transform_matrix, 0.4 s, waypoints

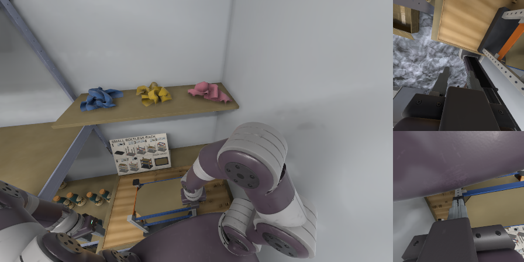R 215 -79 352, 1 0 -100, 14 99 0, 3. L 253 360 271, -13 -11 -99, 1 -99 11, 44. Base. Camera 18 -25 996, 69 -23 -69, -32 -95 0
right matrix: -0.989 0.145 0.007 0.215 0.145 0.989 -0.001 -0.079 -0.007 0.000 -1.000 0.352; gripper: 0.003
left matrix: 0.992 0.013 -0.129 0.253 -0.002 -0.994 -0.111 0.360 -0.129 0.110 -0.985 0.271; gripper: 0.044
base: 0.000 0.000 0.000

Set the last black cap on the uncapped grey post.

right matrix: -0.929 0.370 0.025 0.234 0.371 0.929 0.017 -0.101 -0.017 0.025 -1.000 0.370; gripper: 0.015
left matrix: 0.992 0.013 -0.128 0.253 -0.002 -0.994 -0.112 0.360 -0.128 0.111 -0.986 0.271
